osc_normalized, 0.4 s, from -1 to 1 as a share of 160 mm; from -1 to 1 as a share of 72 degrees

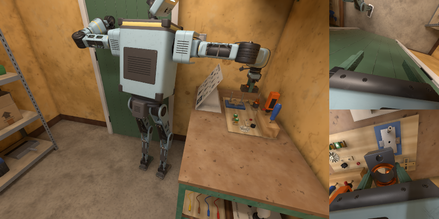R 239 -660 175, 0 0 -100, 97 25 0, 58. L 191 515 368, 1 0 -100, -26 96 0, 110. Base. Camera -931 -560 602, 77 37 -52, 45 -90 1

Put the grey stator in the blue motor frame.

[0.133, 0.212, -0.099, -0.003, 0.000, -0.017, 0.13, 0.000, 0.000, 0.000, 0.000, 0.000, 0.000, -1.00, 0.000, 0.000, 0.000]
